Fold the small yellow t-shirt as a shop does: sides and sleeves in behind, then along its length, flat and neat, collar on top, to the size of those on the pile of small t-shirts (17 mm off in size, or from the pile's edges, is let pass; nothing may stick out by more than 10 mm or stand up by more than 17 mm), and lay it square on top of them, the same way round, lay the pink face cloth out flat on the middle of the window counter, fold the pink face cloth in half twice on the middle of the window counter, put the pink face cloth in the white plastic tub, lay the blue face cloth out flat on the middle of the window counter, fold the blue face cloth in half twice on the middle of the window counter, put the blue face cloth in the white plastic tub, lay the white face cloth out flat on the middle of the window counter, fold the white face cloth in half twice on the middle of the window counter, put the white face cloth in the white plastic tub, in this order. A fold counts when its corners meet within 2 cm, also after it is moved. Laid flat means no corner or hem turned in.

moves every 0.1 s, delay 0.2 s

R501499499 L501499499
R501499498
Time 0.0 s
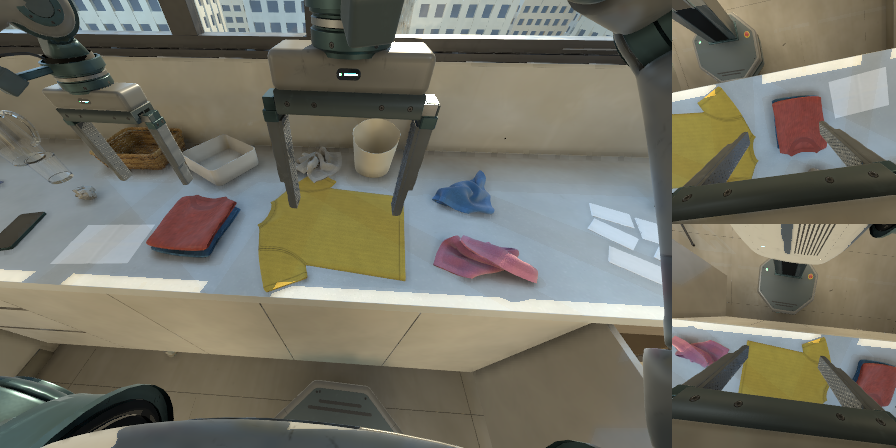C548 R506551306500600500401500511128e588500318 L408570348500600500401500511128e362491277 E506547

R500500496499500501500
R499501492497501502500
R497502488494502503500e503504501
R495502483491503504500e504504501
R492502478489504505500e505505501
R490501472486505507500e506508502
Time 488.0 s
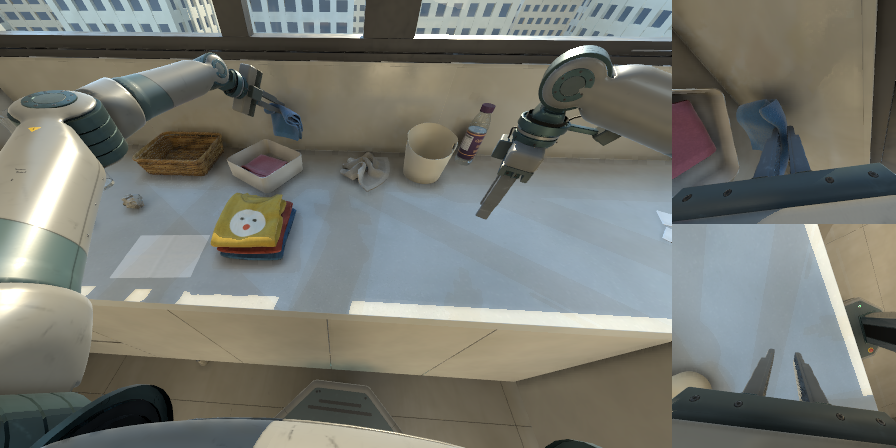C548 R590590343500600500441500419035e651541286 L454578464547558567533418547013e399539336 E506548

hold
hold
hold
hold
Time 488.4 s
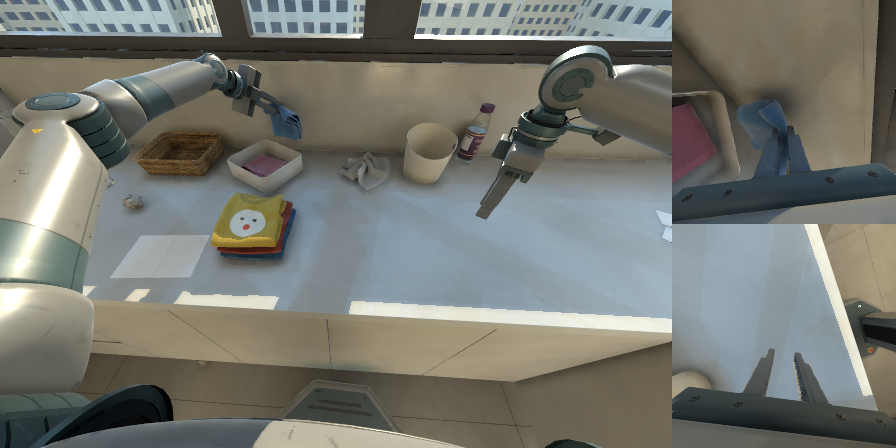C548 R590590343500600500441500419035e651541286 L454578465547557567533418547013e399540337 E506548

hold
L500503498
L500507498
L499512497
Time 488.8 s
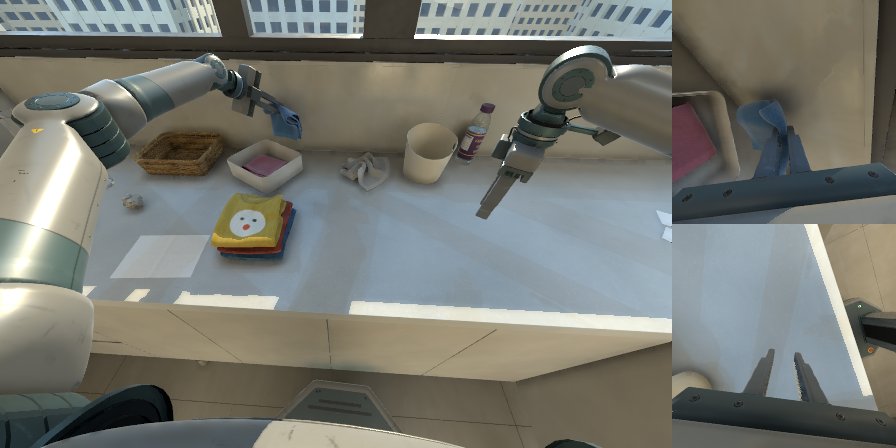C548 R590590343500600500441500419035e651541286 L454578465547557567533418547013e399540337 E506548

L498513497
L498515495
L497516494e498509500
L496516493e497508500
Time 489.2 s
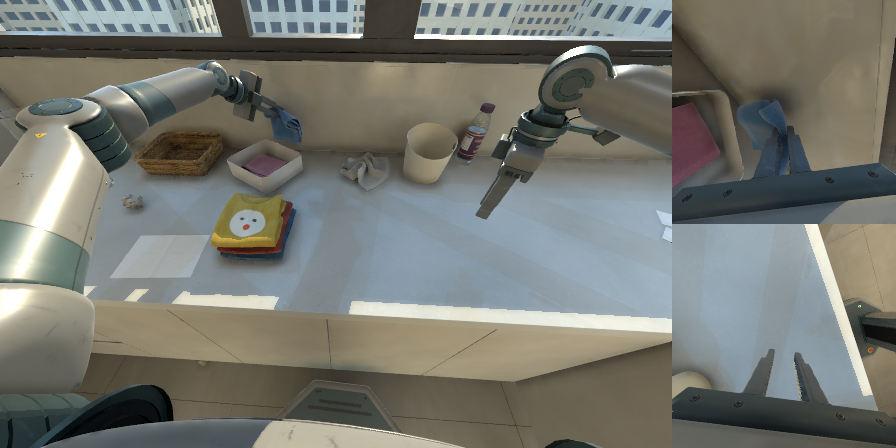C548 R590590343500600500441500419035e651541286 L453582465547557567533418547013e399541336 E506548

L495515491e494508498
L493515488500501500500e491506496
L491515484e487506495
L488514482499500501500e485504493
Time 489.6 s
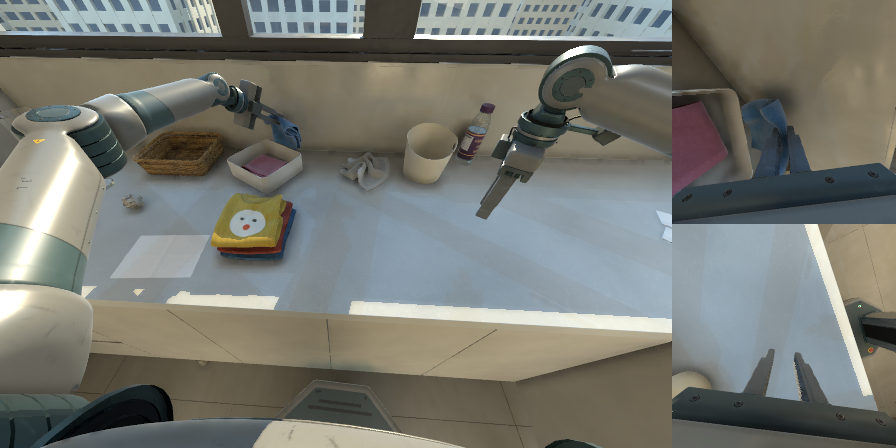C548 R590590343500600500441500419035e651541286 L452588463547557567533418547013e396544335 E506548

L488514481e484505492
L488514481498500501500e485503490
L488513480
L488512481498501501500
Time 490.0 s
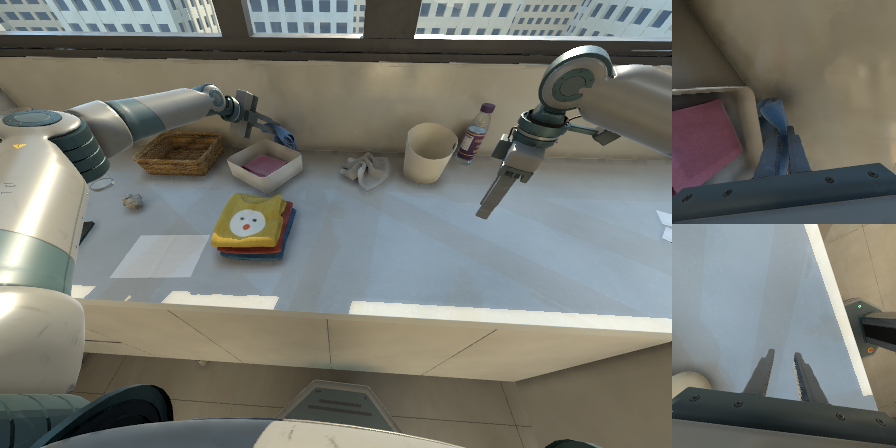C548 R590590343500600500441500419035e651541286 L448593457546558567533419548013e390544332 E506548

L488512481498501502500
L489511481
L489510481498500501500
L489509482498500501500
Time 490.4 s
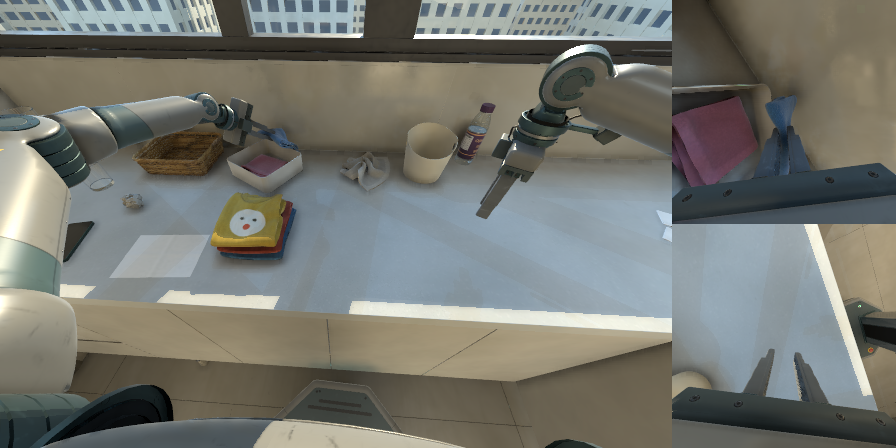C548 R590590343500600500441500419035e651540286 L444598451546560565535420549013e384544328 E506548

L490509483498500501500
L491508484498500501500
L491507486498500501500
L492505487498500501500
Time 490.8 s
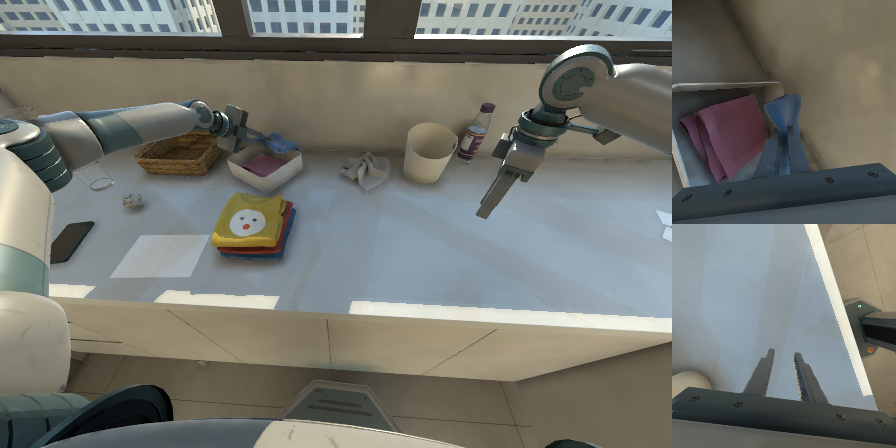C548 R590590343500600500441500419035e651540286 L441601446545562564536422551013e379544325 E506548

L493504489
L496502492499500501500
hold
hold
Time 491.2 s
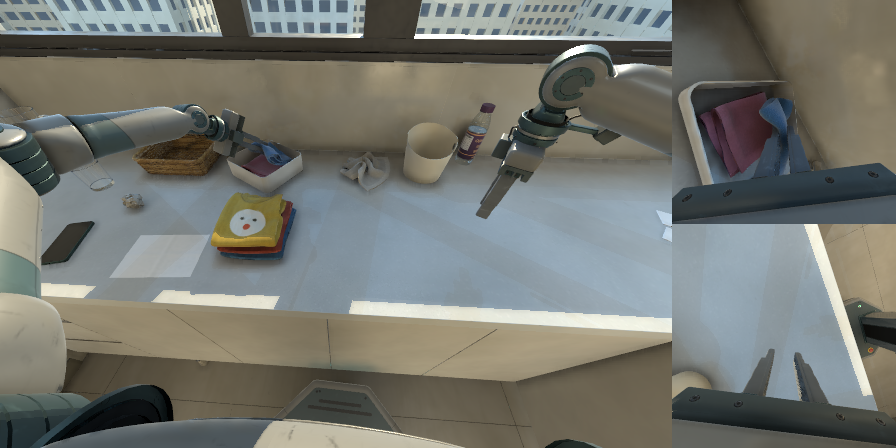C548 R590590343500600500441500419035e651540286 L438604442545564563536423552013e376544322 E506548

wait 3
L501498498
L502498498
hold
hold
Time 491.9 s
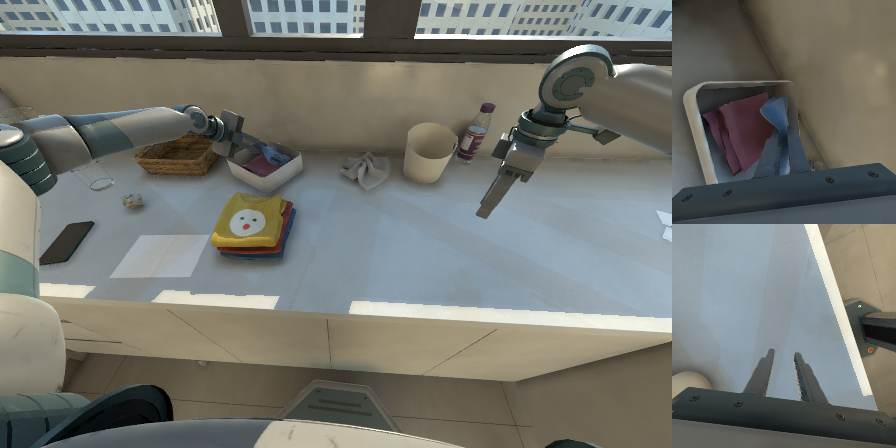C548 R590590343500600500441500419035e651540286 L437604442544564563537423553013e375544322 E506548

hold
hold
L499500497
L498501495
L496504492500500501500e499499500
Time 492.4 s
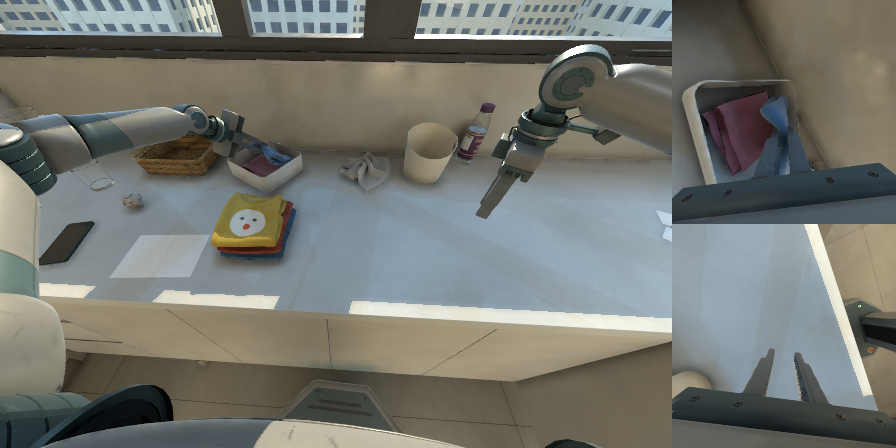C548 R590590343500600500441500419035e651540286 L438604442544564563537423553013e375544322 E506548

L495505491e498499499
L494507490499500501500
L494509489
L494510489498500501500
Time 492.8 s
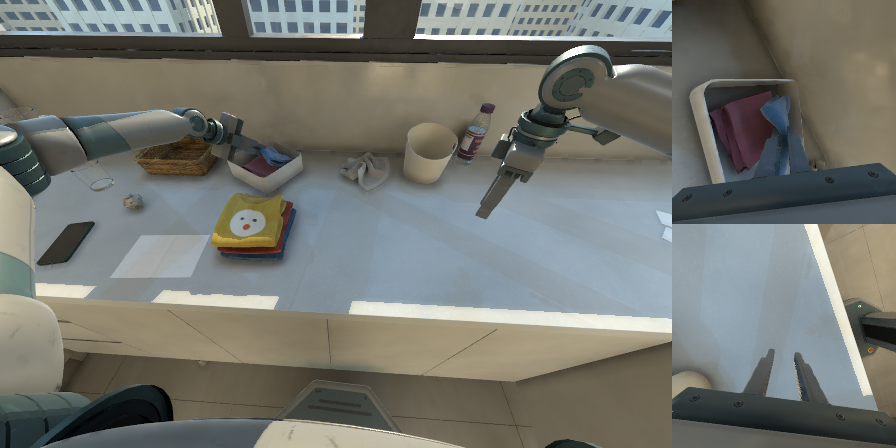C548 R590590343500600500441500419035e651541286 L436606440544565563537424553013e374543321 E506548

L493511489
L493511489498500501500
L494511490498500501500
L496509491498500502500
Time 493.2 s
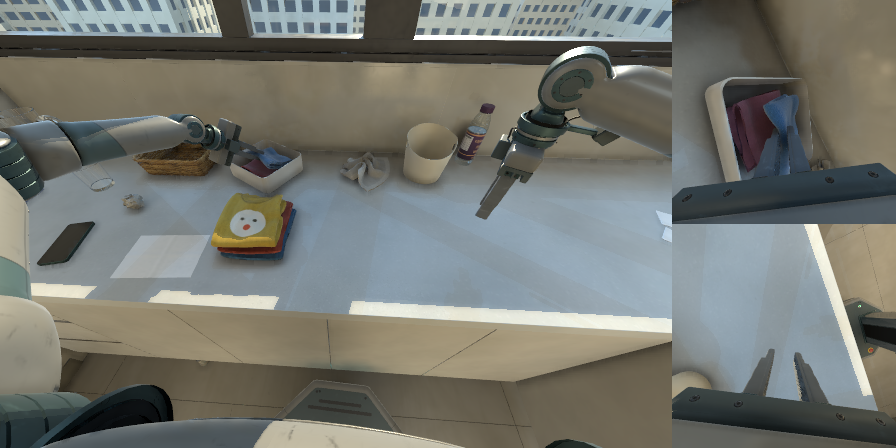C548 R590591343500600500441500419035e651541286 L434610437543566561538425554013e372544319 E506548

L497508493498500502500
L498506494498500502500
L498505496
hold
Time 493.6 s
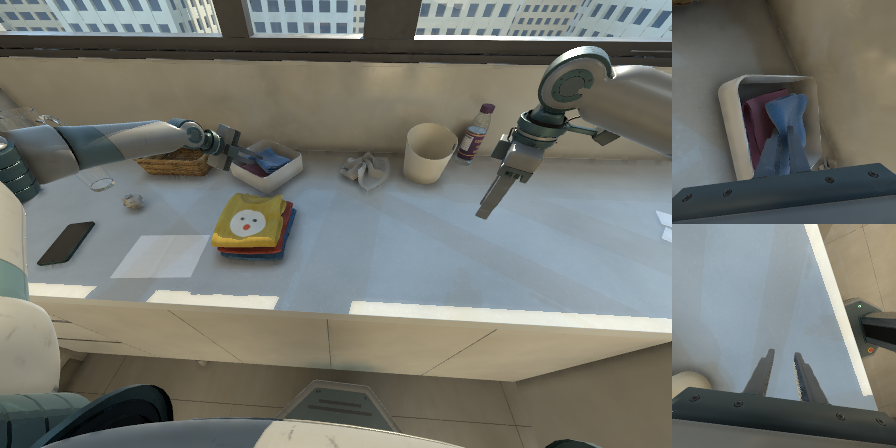C548 R590591343500600500441500419035e651541286 L433613434542568560539427556013e371545318 E506548

hold
L500499498
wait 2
L501497500
L502496501500500500516
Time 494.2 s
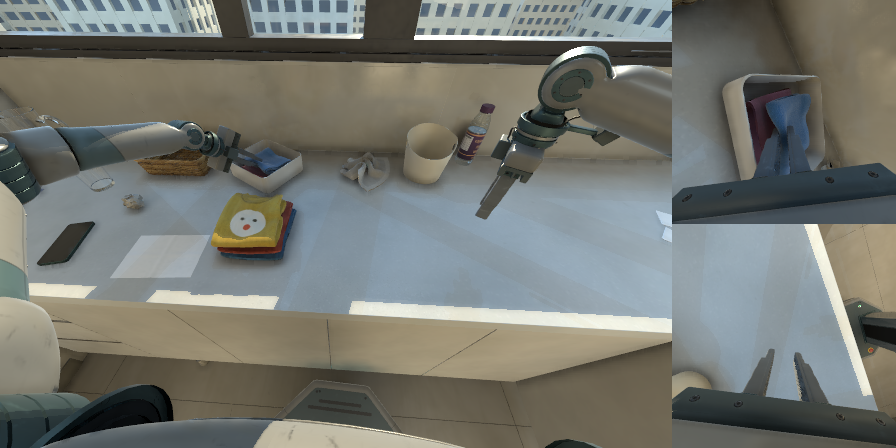C548 R590591343500600500441500419035e651541286 L432615434541569559539428557013e370545318 E506548

L502495502
L502495501499500501513
L502495501498500502500
L503495501497500502507
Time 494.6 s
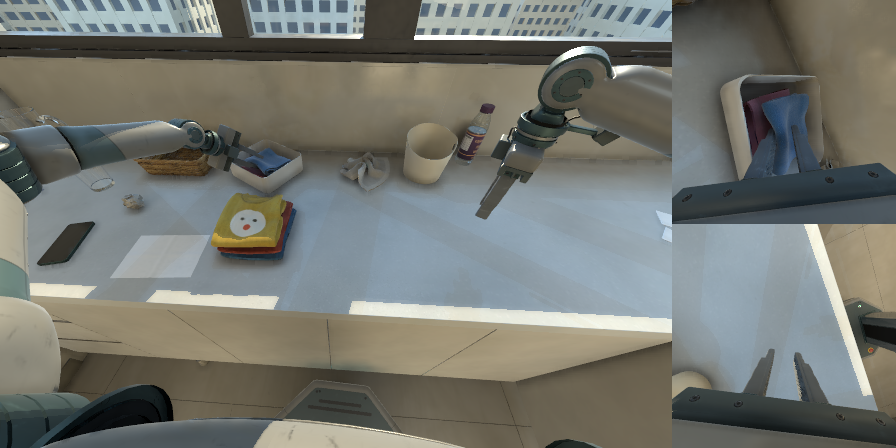C548 R590591343500600500441500419035e651541286 L433614434541569559539428557037e371545318 E506548

L502496500496500503500
L501496500495500503500
L500498499494500505500e514492511
L499499497492500505500
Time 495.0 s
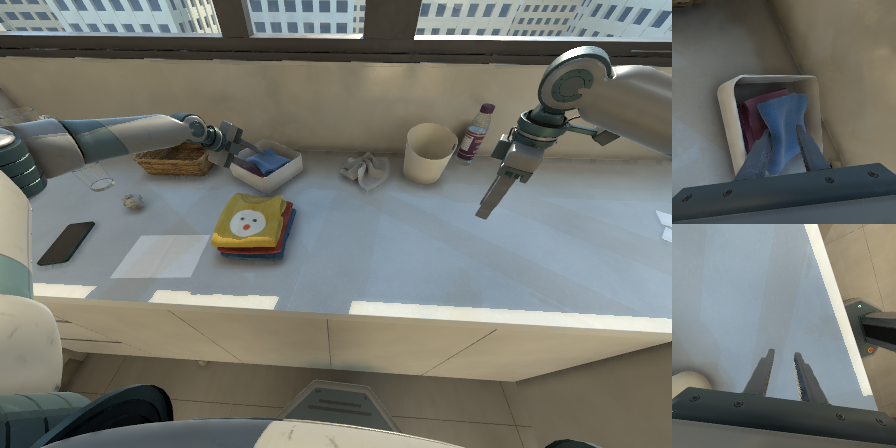C548 R590591343500600500441500419035e651541286 L433613435540572557541431559044e373544320 E506548

L499500495492500506500
L497499494491500506503
L497501493491500506500
L496500494491500506500
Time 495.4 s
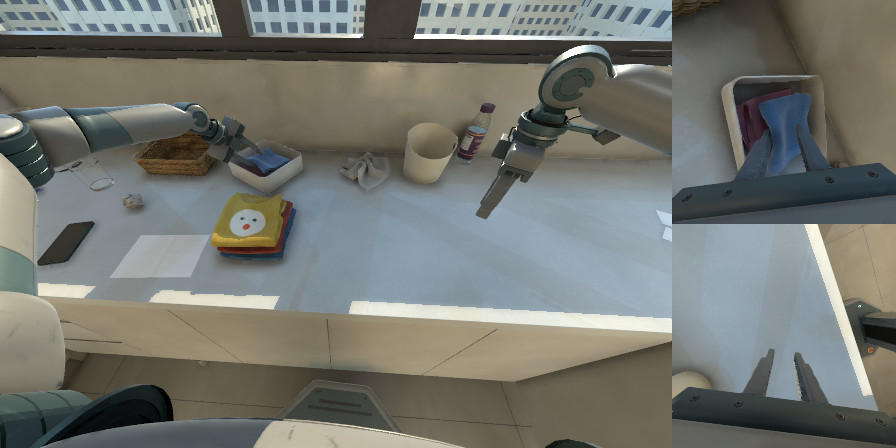C548 R590590343500600500441500419035e651541286 L433612434535579550545439565044e376540323 E506548

L496499493491500506500
L497497494492500506500
L496495494492500507500
L497493494492500506500e519490511
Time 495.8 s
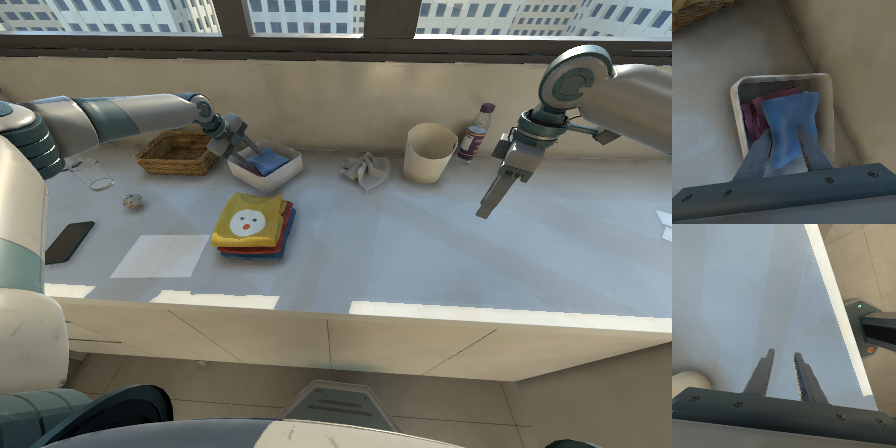C548 R590590343500600500441500419035e651540286 L432613432529586541549450571047e381538326 E506548

L497490495493500505500
L498487495495500503500
L498481496497500502500
L499476496
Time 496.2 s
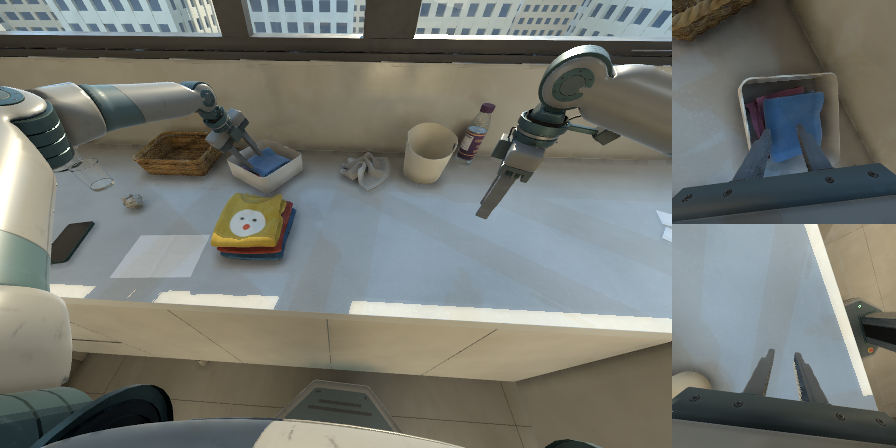C548 R590590343500600500441500419035e651541286 L430611431524591533552459575047e385535328 E506548

L499471497499500501500
L499470498499500501496
L500472498e508487502
L500472499500500500497
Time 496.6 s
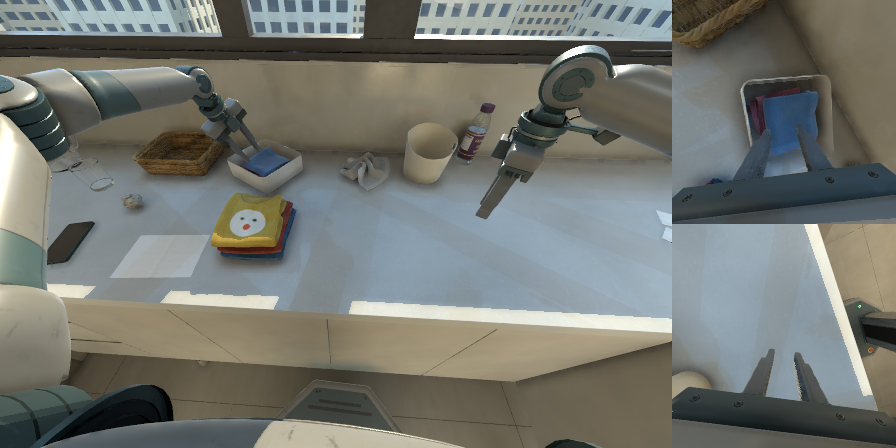C548 R590590343500600500441500419035e651541286 L430603430522592531553462576047e387531329 E506548

L501473499500500500500
L500475499
L501482499
hold
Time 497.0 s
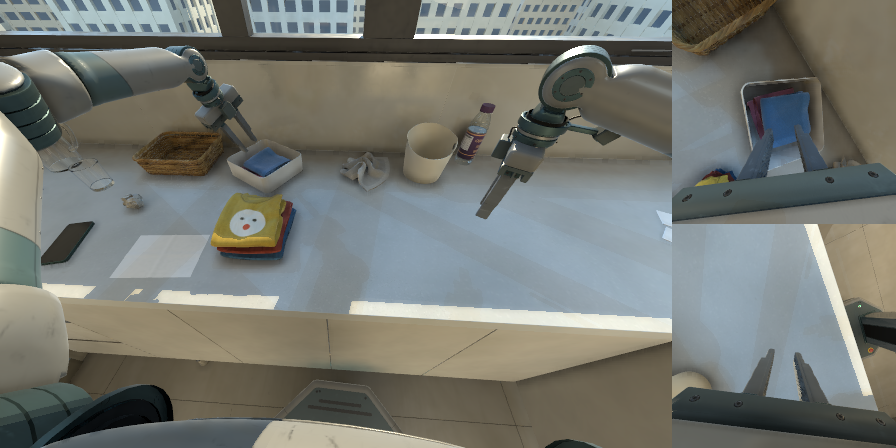C548 R590590343500600500441500419035e651541286 L430594430522593531553462576039e387526328 E506548

L500496499
hold
hold
L509498497501499503500
L519498495501498505500
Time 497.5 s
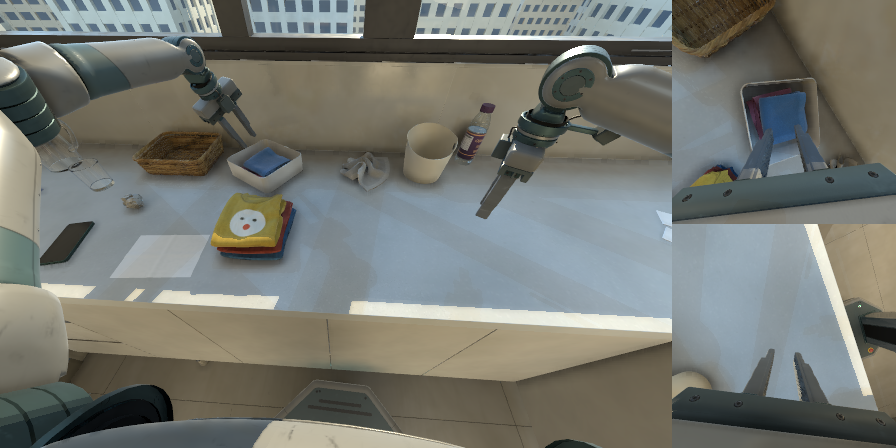C548 R590590343500600500441500419035e651541286 L430591430522593531553462576039e388525328 E506548

L531497493501497508500e520485507
L537498492501497509500e526482509
L542497491502496511500e533478511
L544498490502496512500e538479512
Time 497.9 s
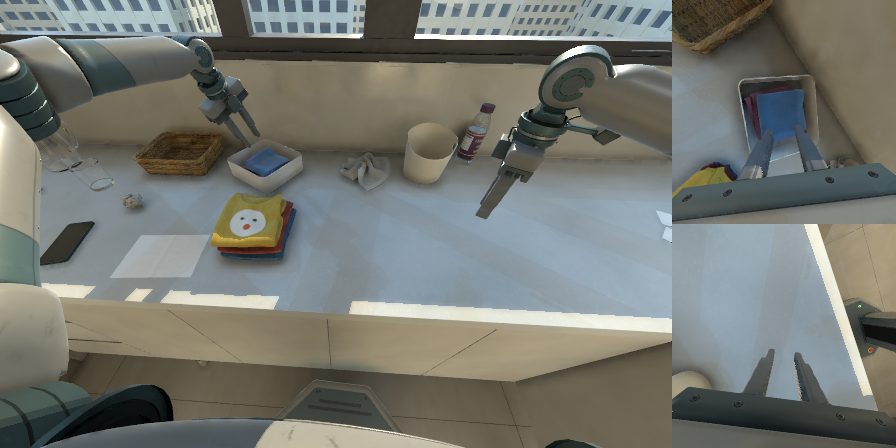C548 R590590343500600500441500419035e651541286 L435591429517593532553464577039e391522329 E506548

L545498489502495513500e545479514
L546499489502495514500e551482515
L545500489502494516500e554491517
L544502488501494517497e559498518
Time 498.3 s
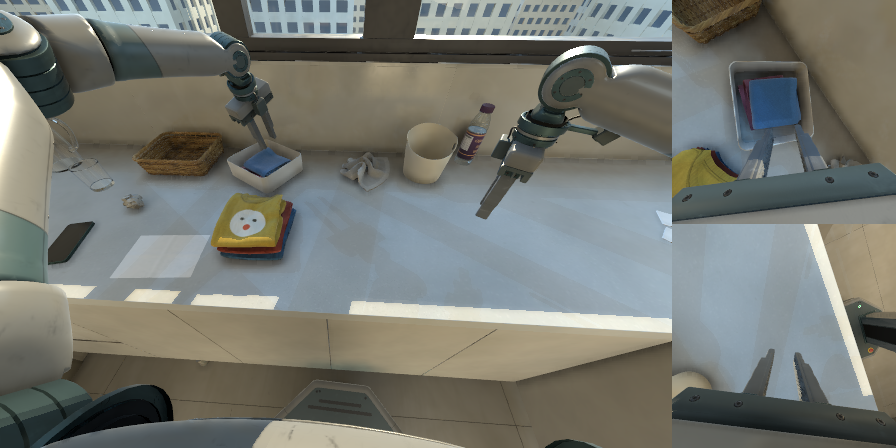C548 R590590343500600500441500419035e651541286 L449590426503594534554470579039e402514332 E506548

L541505488500493517500
L538506489500494517500
L533507490500494516500e561509514
L529507490500495515500e554515512
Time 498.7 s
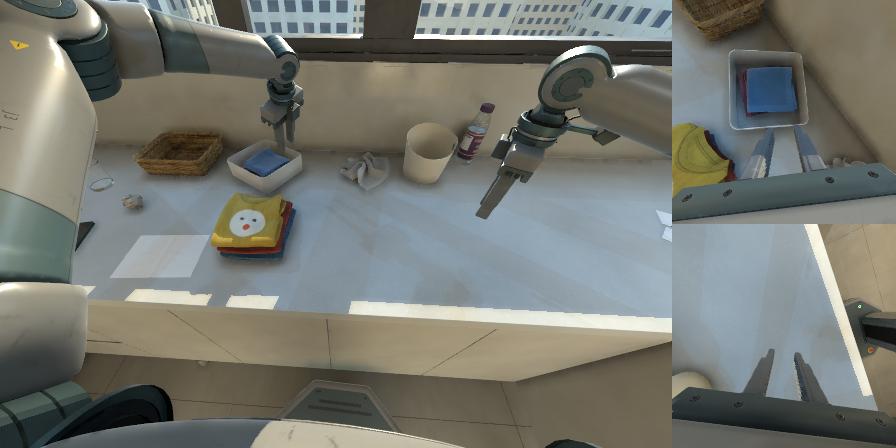C548 R590590343500600500441500419035e651541286 L464591423483592535553479582036e420511337 E506548

L524508491500495513500
L519507492500496510500
L512504495501497506500
hold
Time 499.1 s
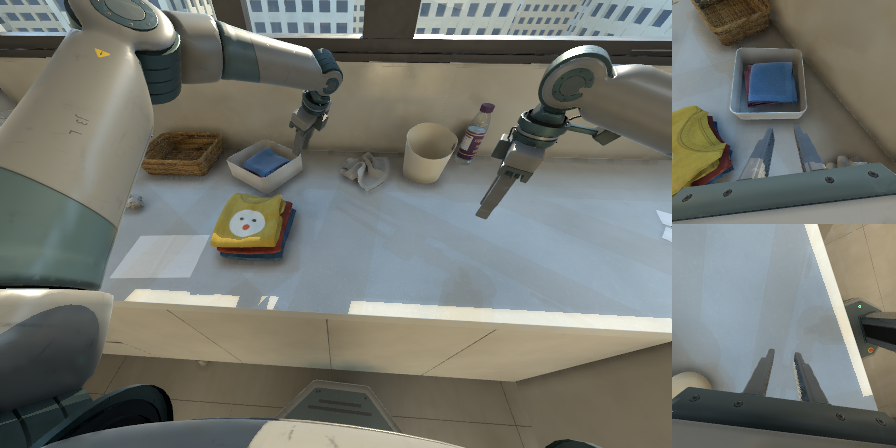C548 R590591343500600500441500419035e651541286 L475594420464587533551488585036e438514340 E506548

hold
hold
hold
hold
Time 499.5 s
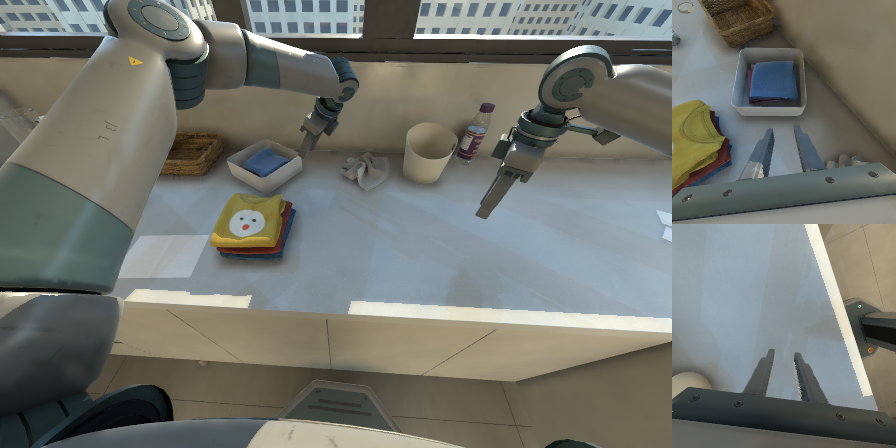C548 R590590343500600500441500419035e651540286 L478595419459585533549490587036e444515341 E506548

hold
hold
L498500499
hold
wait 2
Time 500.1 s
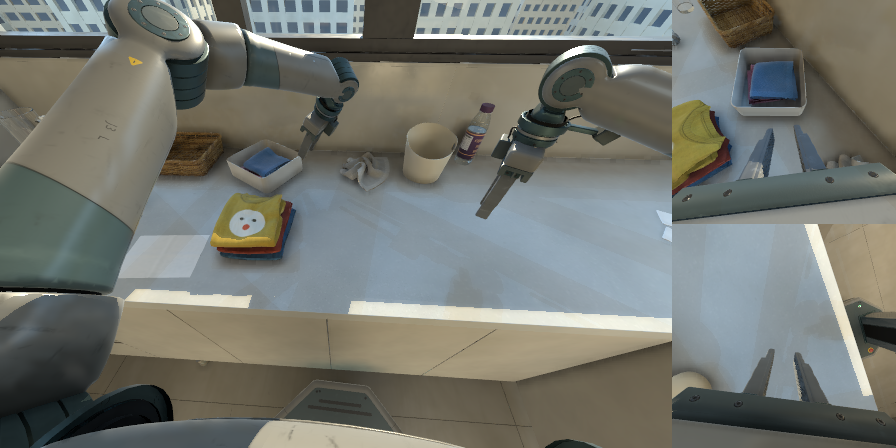C548 R590590343500600500441500419035e651541286 L478595419459585533549490587036e444515341 E506548

hold
L492501494499501501500
L486503488498502501500
L478506483497502500500
L474509480497503500500
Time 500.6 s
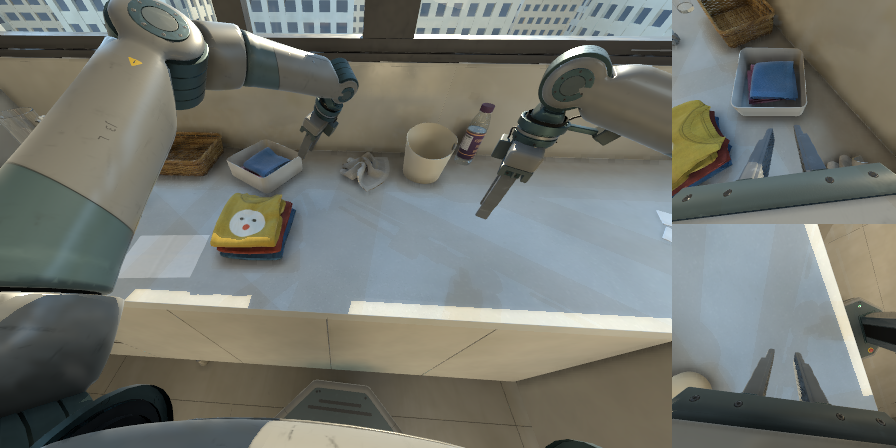C548 R590590343500600500441500419035e651541286 L478596419459585533549490587036e444515341 E506548

L471513479496503500500
L470517478495504500500
L471520480495503500500
L472523482496503499500e467516500
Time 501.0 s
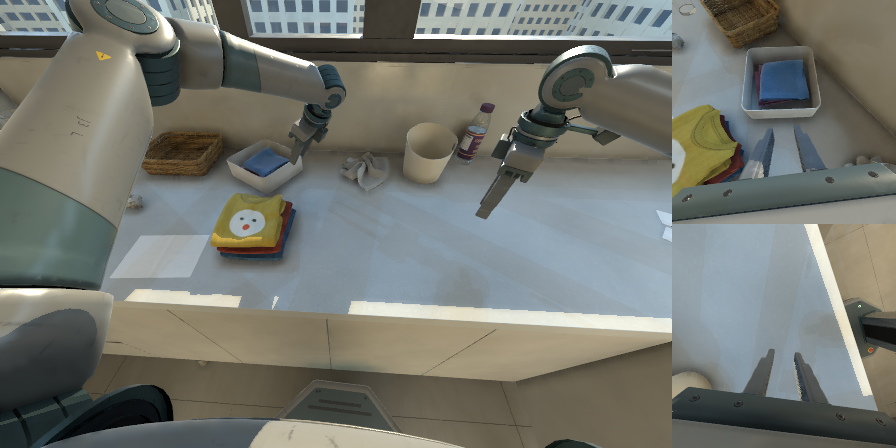C548 R590590343500600500441500419035e651541286 L470598413459586532552494585036e434514340 E506548

L474525484497503499500e469520501
L476526486497502499500
L479524490497502500500
L483521492498502500500
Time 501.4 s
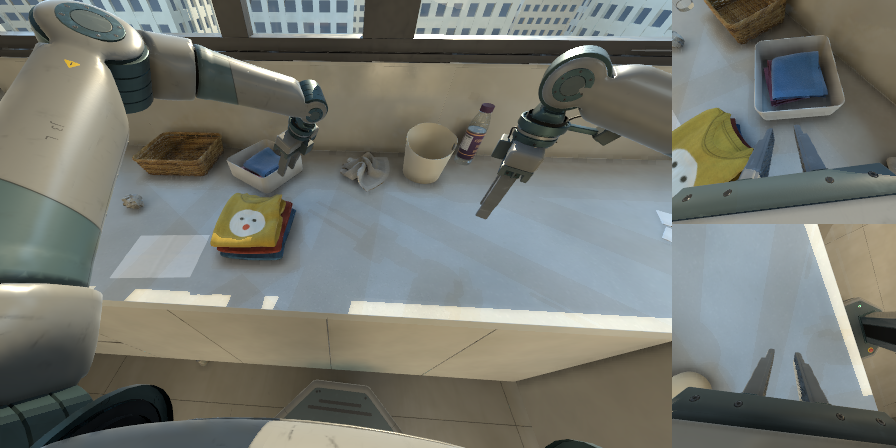C548 R590591343500600500441500419035e651541286 L461606407461587529556498583036e422517340 E506548

L489513495
hold
hold
hold
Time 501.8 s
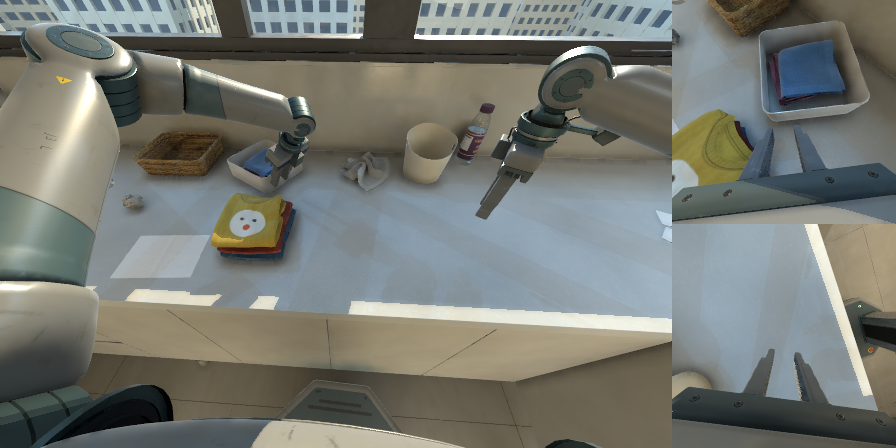C548 R590591343500600500441500419035e651541286 L455614404461588528557500582036e416522339 E506548

R497499502500502500500 L500495499499499498500
R494499506501503500500 L500490499499499497500
R491500509501505500500 L500484499499498495500
R490500511501506500500 L501482498500498494500
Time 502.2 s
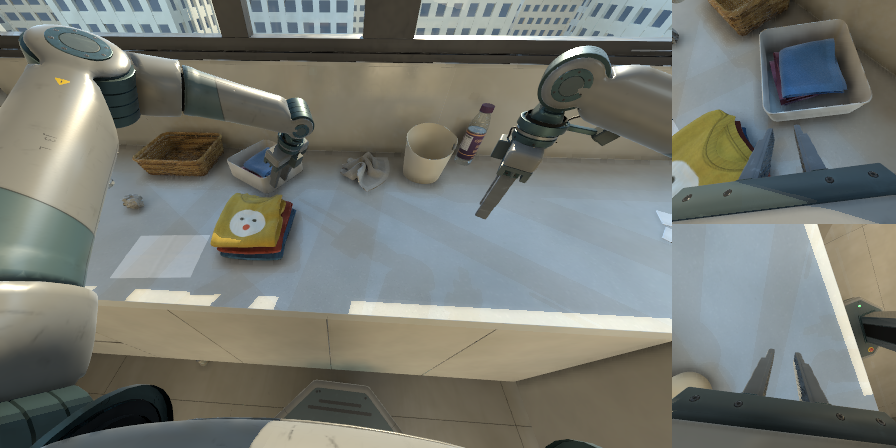C548 R590591344500600500441500420035e651541287 L455614404462589527557500582036e416522339 E506548

R489500513501507500500 L502480497500498494500
R488500514502507500500 L503479496499498494500
R486501516502507500500 L503478496499497493500
R485502517502508500503 L503478496499497493500e492491494
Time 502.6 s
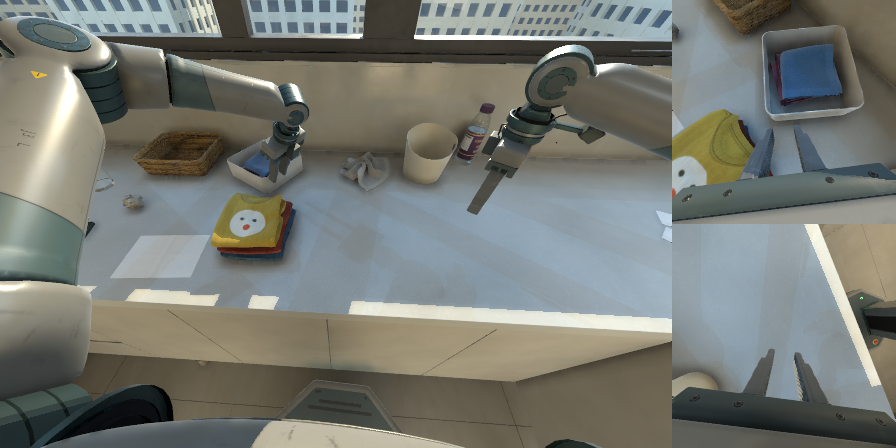C548 R587591348500600501435501424035e648541290 L455608404467591526555496583036e413520338 E506548

R483502519502508500500 L504477495499497492500
R482502520502509500500 L505476494499497492500
R480502522502510501500 L506476493499497491500
R478503523502510501500 L506476492499496491500
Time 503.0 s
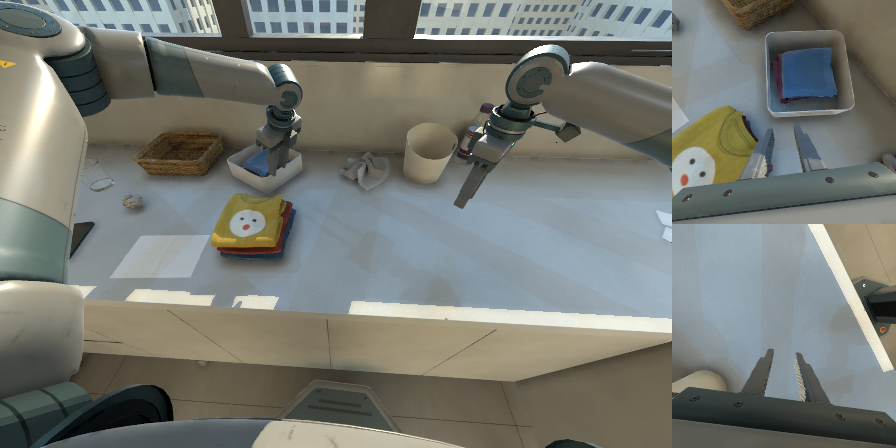C548 R582592354500600503428502430038e644540295 L457600403474594524552493585036e409516336 E506548

R476504525502511501500 L507475491499495488500
R474504527503512501500 L508476489498493485500
R471505529503513501500 L510476486498492482500
R468505531503514501500 L511476483498491480500e474500487
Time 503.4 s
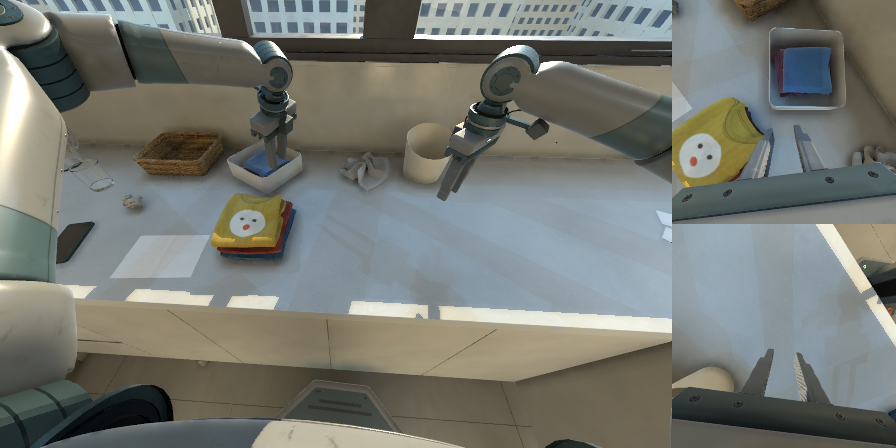C548 R575593363500600505420503440038e638541302 L459592400485596521547488588036e405514333 E506548

R465507533503514501500e465500528 L513476480498490479500e471501485
R464507534503514501500 L514476477498490478500e470502484
R464508534503514501500 L515478475497490478500
R465509534503514502500 L516479474497490478500
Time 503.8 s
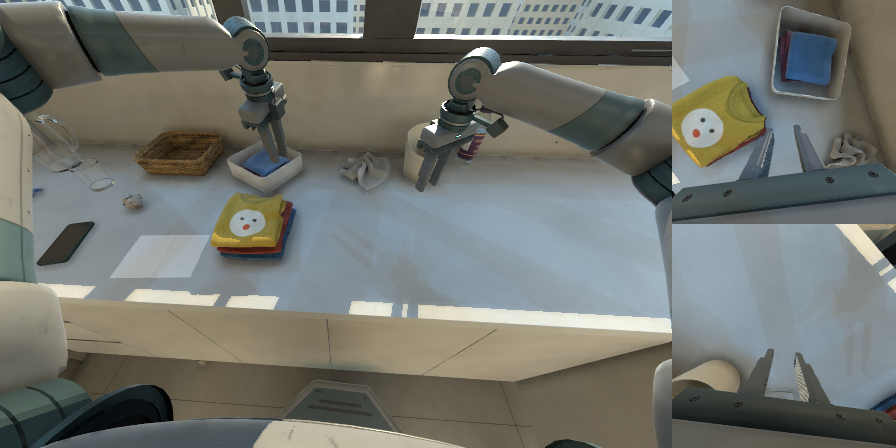C548 R564596374499600507412503453038e628541311 L463585395505598519533481592036e396513328 E506548

R467509532503514502500 L516480474497490479500
R469510530503514502500 L516481475498491479500
R472510527503514502500 L516483477497491478500
R475511525503513502500 L516484478496492477500
